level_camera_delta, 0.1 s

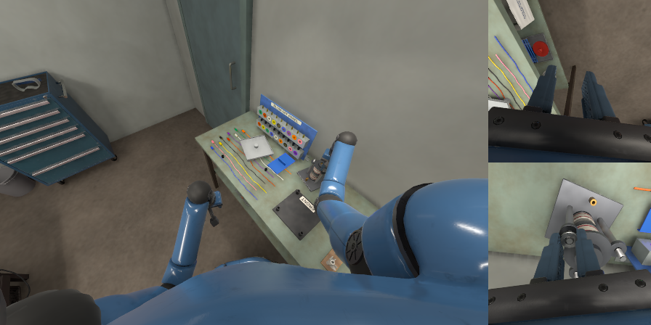R 437 729 490, 0 100 0, -83 0 56, 20. L -131 693 271, 5 98 18, -97 9 -21, 36. Base. Camera 901, 0 81 59, 100 0 0

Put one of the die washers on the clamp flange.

R500509499500500500489 L500500500 B500500500
